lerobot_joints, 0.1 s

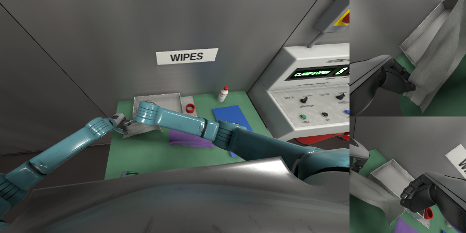R joints 40 -1 -69 93 0 -94 69, 420 67 156, 1 0 -100, 100 -1 1, 0, tips 16 39 123, 24 53 125, 6 53 125. L joints 22 46 -52 104 14 -55 53, 436 240 60, 1 0 -100, -100 6 -1, 0, tips 14 -36 126, 24 -50 126, 6 -51 126. Torso joints 465. Base. Head -7 58. Camera 94 -8 667, 52 -6 -85, -12 -99 0
{"right_j1.pos": 40.0, "right_j2.pos": -1.3, "right_j3.pos": -68.5, "right_j4.pos": 92.6, "right_j5.pos": -0.5, "right_j6.pos": -94.3, "right_j7.pos": 68.9, "right_grip.pos": 0, "right_thumb_x.pos": 16.4, "right_thumb_y.pos": 39.2, "right_thumb_z.pos": 123.2, "right_index_x.pos": 23.8, "right_index_y.pos": 52.7, "right_index_z.pos": 124.9, "right_middle_x.pos": 6.3, "right_middle_y.pos": 52.7, "right_middle_z.pos": 124.8, "left_j1.pos": 21.5, "left_j2.pos": 45.7, "left_j3.pos": -51.7, "left_j4.pos": 103.9, "left_j5.pos": 13.6, "left_j6.pos": -55.2, "left_j7.pos": 53.4, "left_grip.pos": 0, "left_thumb_x.pos": 14.4, "left_thumb_y.pos": -36.2, "left_thumb_z.pos": 125.7, "left_index_x.pos": 23.7, "left_index_y.pos": -49.9, "left_index_z.pos": 125.5, "left_middle_x.pos": 6.4, "left_middle_y.pos": -51.3, "left_middle_z.pos": 125.8, "t1.pos": 464.9, "forward.pos": 0.0, "left.pos": 0.0, "turn_left.pos": 0.0, "pan.pos": -7.0, "tilt.pos": 58.3}

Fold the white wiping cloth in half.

{"right_j1.pos": 40.6, "right_j2.pos": -1.5, "right_j3.pos": -68.0, "right_j4.pos": 92.1, "right_j5.pos": 0.0, "right_j6.pos": -94.2, "right_j7.pos": 68.4, "right_grip.pos": 0, "right_thumb_x.pos": 16.0, "right_thumb_y.pos": 47.0, "right_thumb_z.pos": 120.9, "right_index_x.pos": 22.8, "right_index_y.pos": 48.5, "right_index_z.pos": 123.3, "right_middle_x.pos": 5.9, "right_middle_y.pos": 48.7, "right_middle_z.pos": 122.6, "left_j1.pos": 23.7, "left_j2.pos": 49.4, "left_j3.pos": -51.3, "left_j4.pos": 109.0, "left_j5.pos": 17.4, "left_j6.pos": -58.6, "left_j7.pos": 54.3, "left_grip.pos": 0, "left_thumb_x.pos": 16.1, "left_thumb_y.pos": -54.7, "left_thumb_z.pos": 119.8, "left_index_x.pos": 21.5, "left_index_y.pos": -42.3, "left_index_z.pos": 122.7, "left_middle_x.pos": 5.7, "left_middle_y.pos": -44.7, "left_middle_z.pos": 122.5, "t1.pos": 464.4, "forward.pos": 0.0, "left.pos": 0.0, "turn_left.pos": 0.0, "pan.pos": -6.8, "tilt.pos": 58.3}
